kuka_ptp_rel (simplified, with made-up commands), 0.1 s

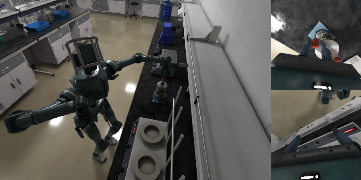R joints 7 114 26 127 -51 99 -136, 274 -314 343, 0 0 -100, 0 100 0, 110. L joints 84 71 -69 77 84 -104 -132, 463 507 214, 0 0 -100, 68 -73 0, 37. Torso joints 430. Base. Camera 690 -592 1070, -31 66 -69, 89 46 4

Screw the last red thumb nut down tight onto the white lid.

R: PTP_REL {A1 -0.08, A2 0.03, A3 0.00, A4 0.04, A5 -0.03, A6 -0.09, A7 0.02}
L: PTP_REL {A1 -0.62, A2 0.05, A3 0.74, A4 -0.04, A5 -0.16, A6 0.09, A7 11.63}
